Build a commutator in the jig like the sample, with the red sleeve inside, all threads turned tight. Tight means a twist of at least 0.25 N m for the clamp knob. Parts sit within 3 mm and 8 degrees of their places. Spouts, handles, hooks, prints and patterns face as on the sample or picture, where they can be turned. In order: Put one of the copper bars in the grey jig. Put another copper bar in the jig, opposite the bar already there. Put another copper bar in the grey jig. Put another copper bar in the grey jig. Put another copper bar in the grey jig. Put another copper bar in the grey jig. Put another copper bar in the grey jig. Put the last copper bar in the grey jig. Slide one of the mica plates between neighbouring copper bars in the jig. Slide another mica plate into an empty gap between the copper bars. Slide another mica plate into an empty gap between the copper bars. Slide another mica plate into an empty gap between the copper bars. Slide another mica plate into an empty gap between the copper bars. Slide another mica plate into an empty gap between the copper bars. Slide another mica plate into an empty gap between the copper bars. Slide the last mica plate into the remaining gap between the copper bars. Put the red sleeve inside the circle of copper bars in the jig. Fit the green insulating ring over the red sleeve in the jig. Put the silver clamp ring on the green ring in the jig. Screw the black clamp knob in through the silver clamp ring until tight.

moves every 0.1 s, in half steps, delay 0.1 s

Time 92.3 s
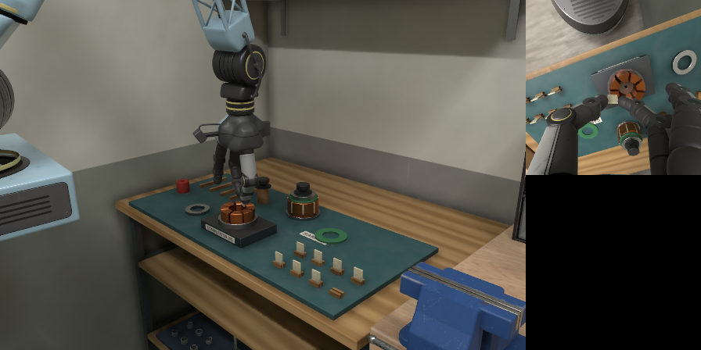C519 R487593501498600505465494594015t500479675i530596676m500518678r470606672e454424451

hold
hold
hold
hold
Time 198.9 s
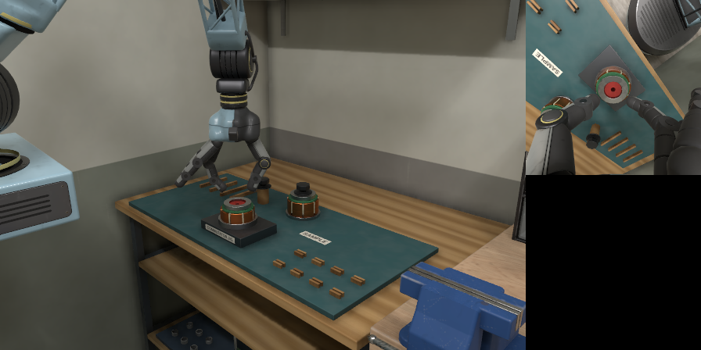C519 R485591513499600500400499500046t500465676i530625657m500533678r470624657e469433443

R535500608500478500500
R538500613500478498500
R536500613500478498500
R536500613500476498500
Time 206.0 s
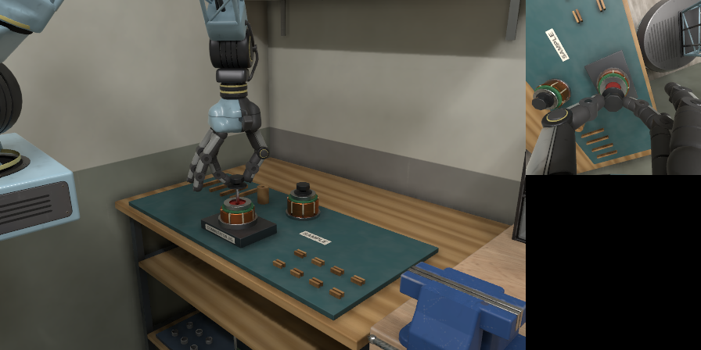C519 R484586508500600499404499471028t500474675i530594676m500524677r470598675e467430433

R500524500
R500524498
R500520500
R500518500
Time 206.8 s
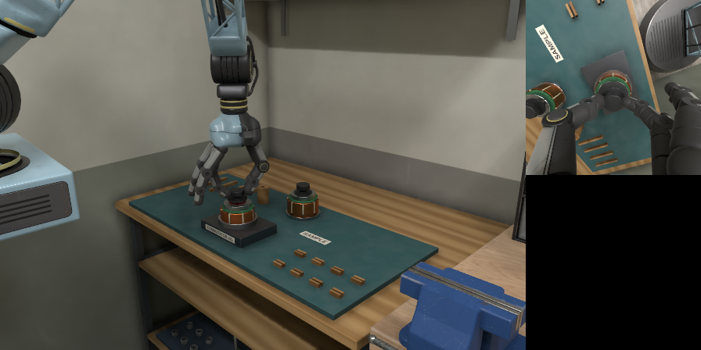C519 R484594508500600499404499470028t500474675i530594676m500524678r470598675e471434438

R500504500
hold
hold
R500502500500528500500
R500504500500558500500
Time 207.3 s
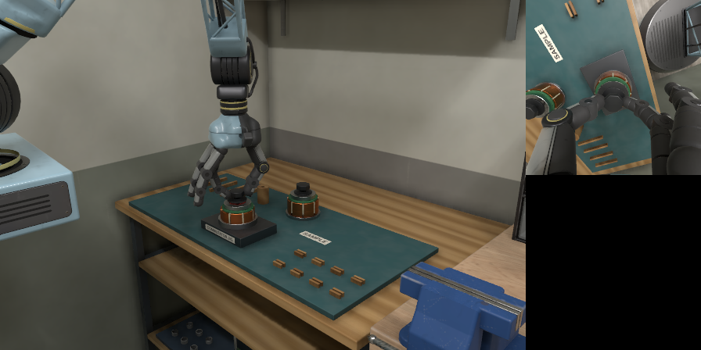C519 R484594508499600500403499476028t500474675i530594676m500525677r470598675e470434438

R500504500500586500500
R500504500498600500500
R500504500498608500500
R500504502500612500500
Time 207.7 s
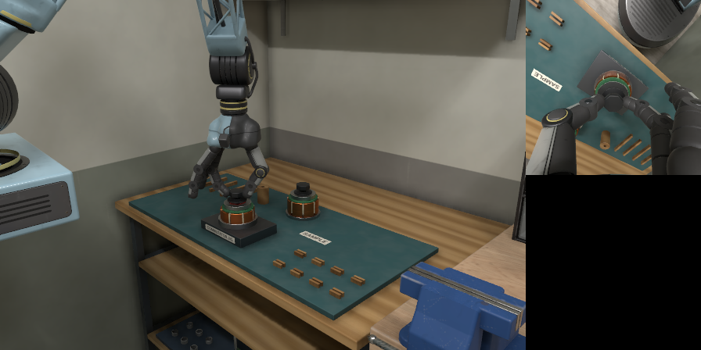C519 R484594508499600500405499531028t500474675i530594676m500525677r470598675e466431444

R500504502500614500500
R502504502500614500500
R502504502498616500500
R502504500498618500500
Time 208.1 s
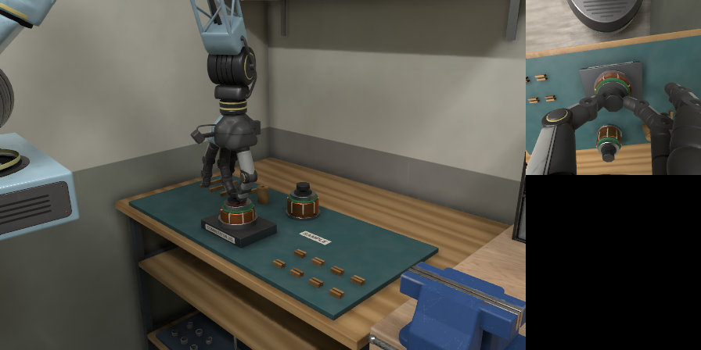C519 R483594508499600501465499594028t500474675i530594676m500525677r470598675e456426455

R504504501498620500500
R504504501498620500500
R504504499498620500500
R504504499498620500500
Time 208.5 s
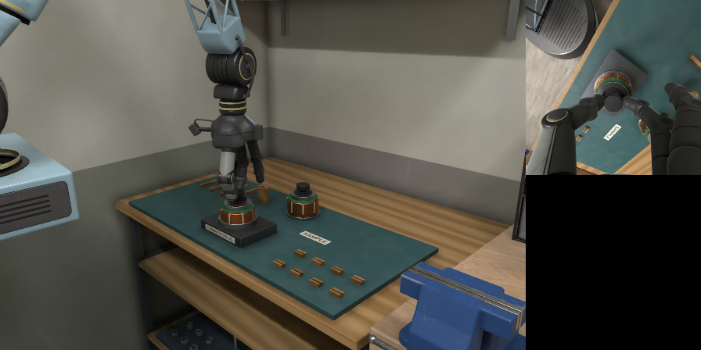C519 R483594509499600501546500589028t500474675i530594676m500525677r470598675e449424464

R504504499498620498500
R507504497498620500500
R505504497500620500500e473502538
R505504495500620500500
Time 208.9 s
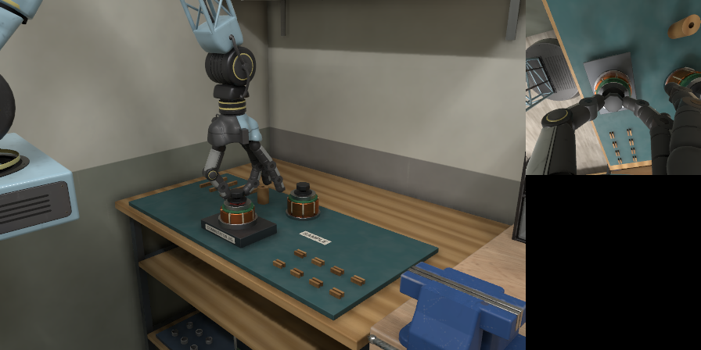C519 R484594509500600501597500526028t500473675i530594676m500524677r470598675e442424472

R505504495498620500500
R505504495498620500500
R503504494498620500500
R503504493500620500500
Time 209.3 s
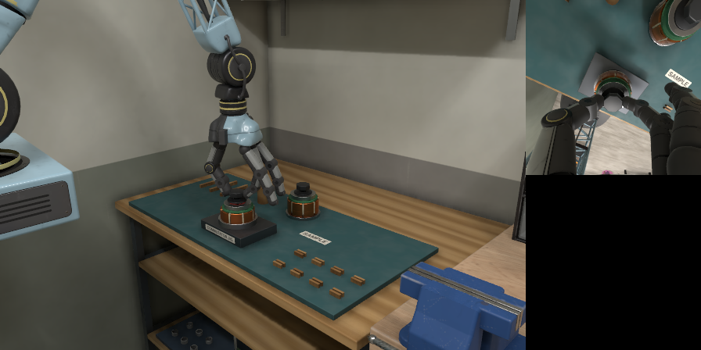C519 R484594509501600500584500446028t500473675i530594676m500524677r470598675e434424480

R503504493498620500500
R501504492498620500500
R501504494498618500500
R501504494500616500500
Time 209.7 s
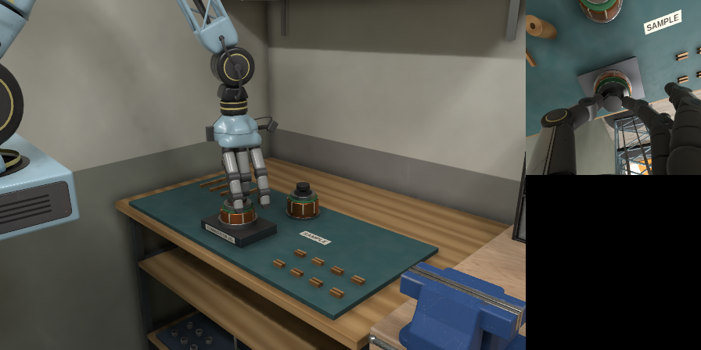C519 R484594509500600500516500401028t500472675i530594676m500523677r470598675e427426489

R501504494500606500500e471516537
R501504496498590500500
R501504496498562500500
R501504496498530500500
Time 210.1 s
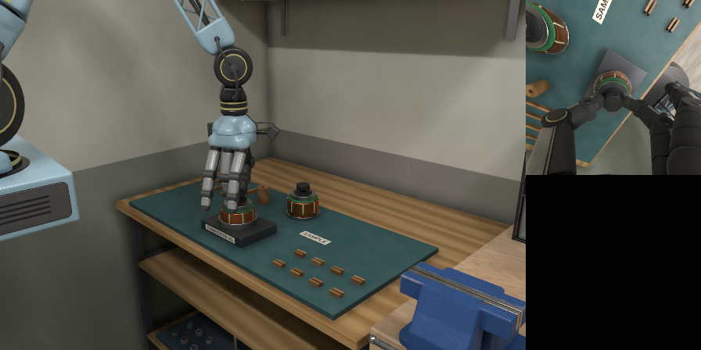C519 R484594508500600499456499410028t500473675i530594676m500523677r470598675e421429496

hold
R502504498500502500500
hold
hold
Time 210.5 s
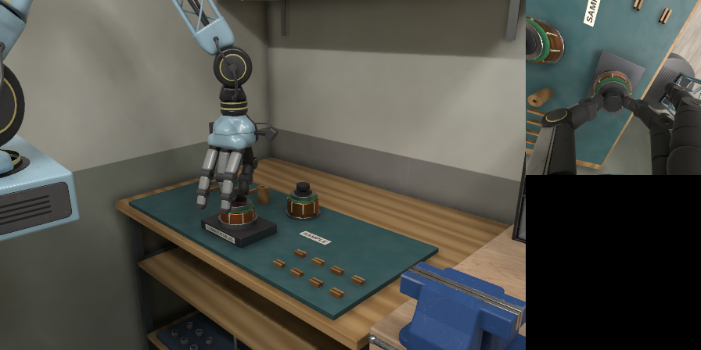C519 R484594508500600500452500412028t500473675i530594676m500524677r470598675e421429496

Rt500520493m500471488
Rt500507498m500489497
Rt500499500m500500501
Rm500501500
Rt500499500
R500502498m500500499
Rt500497500i500504498m500503500r500503498
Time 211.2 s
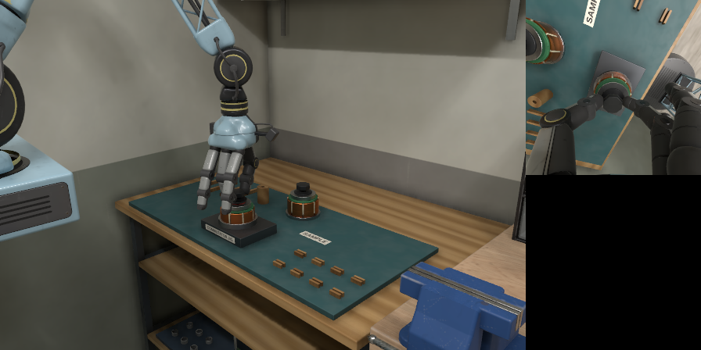C519 R484595508500600499452499412032t500471675i530594676m500526678r470598675e421430496

Rt500496500m500504500
Rt500496500
Ri500503499r500503498
R500500500500496500500t500499500i500512494m500502500r500513492
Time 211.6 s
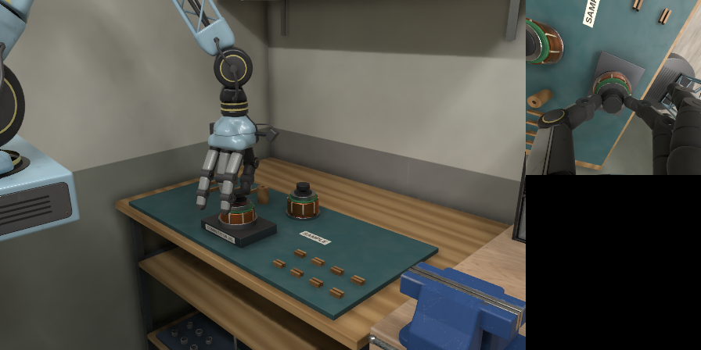C519 R484595508500600499452499412039t500467675i530598674m500529678r470601674e421429496

R500500500500472500500i500515491r500516490
R500500500500444500500i500519488r500516489
R500500500500416500500i500516489r500513490
R500500500500398500500i500512491r500509493
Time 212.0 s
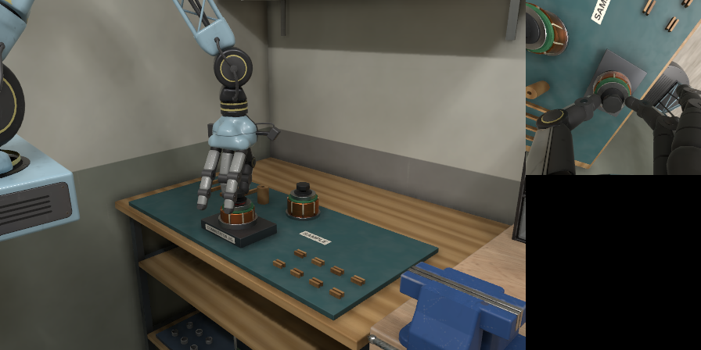C519 R484595508500600499476499403041t500466675i530615664m500531678r470617663e424428493

R500500500500388500500r500506495
R500498500502384500500i500503497
R500500500502384502500r500501499
R500500500500384502500i500501499
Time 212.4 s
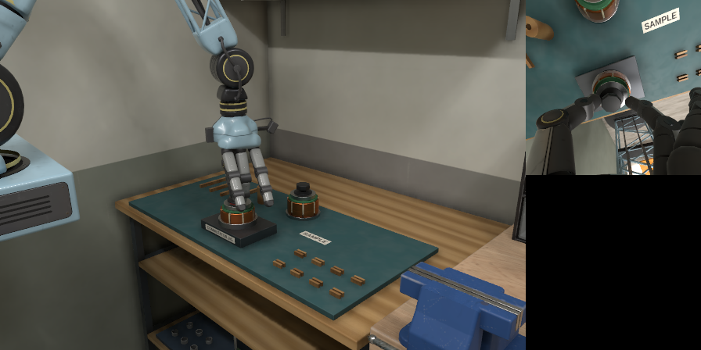C519 R484594508501600500553499415042t500466675i530623658m500531678r470624658e431425484

R500500502500384500500
R500498502502382500500t500500501
R500498500502384502500
R500500500500384502500i500501500
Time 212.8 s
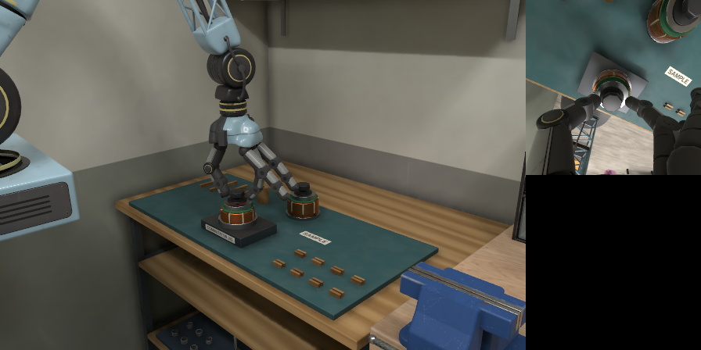C519 R484594508501600500598499482042t500466676i530624657m500531678r470625657e438424476

R500500500500384500500
R500500500502384500500e541500453
R500500500502384502500
R500500500500384502500
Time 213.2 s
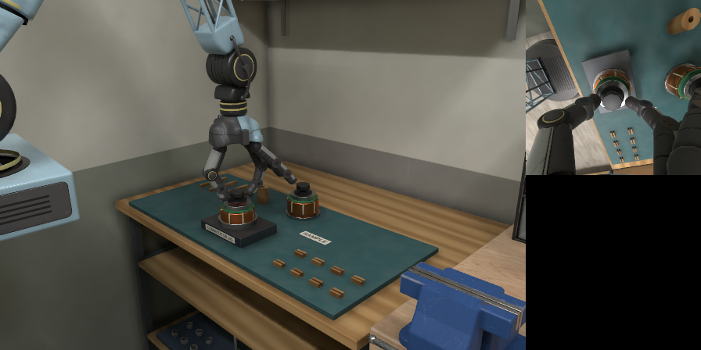C519 R484594508501600501580499560042t500466676i530625657m500531678r470625657e446424467

R498500502500382500500
R498500502500384500500
R500500498502384500500
R500500500502384500500
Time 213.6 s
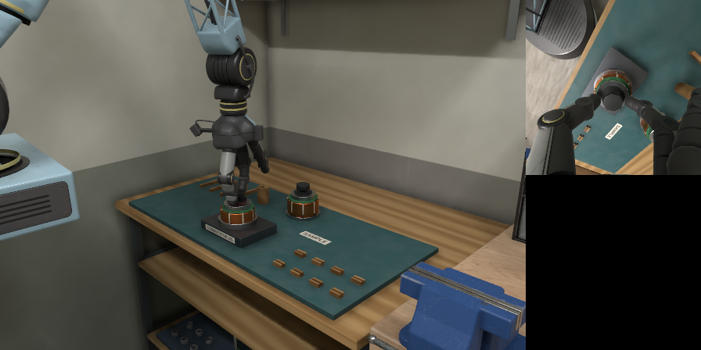C519 R484594509500600500509500600042t500466676i530625657m500531678r470625657e453425459

R500498500500386500500
R500500500500388500500
R500500502500388502500
R500500500500388502500
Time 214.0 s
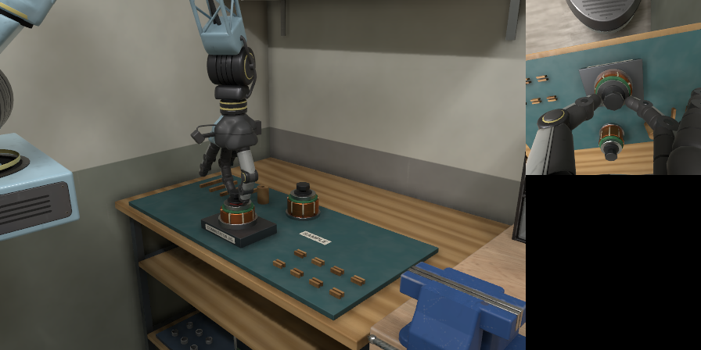C519 R484594509500600500434500575042t500466676i530625657m500531678r470625657e460428451

R500500500500390500500
R498500500502394500500
R498500500502402500500e537522454
R500500500502416500500
